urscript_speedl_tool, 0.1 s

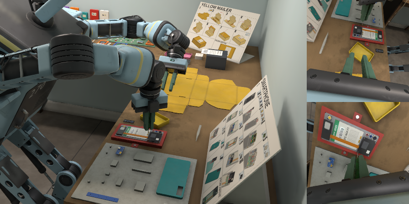R 9 599 932, 0 100 0, 93 0 37, 8. L 77 549 1136, -21 70 -69, -95 0 30, 20. Base. Camera 676, 2 48 88, 100 -4 0

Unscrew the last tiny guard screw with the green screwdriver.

speedl(in_tool([0.000, -0.001, 0.027, 0.00, 0.00, -0.17]), a=5) # right
rq_move(255) # right
speedl(in_tool([0.000, 0.000, 0.000, 0.00, 0.00, 0.00]), a=5) # left
rq_move(208) # left
set_base([0.000, 0.000, 0.00])
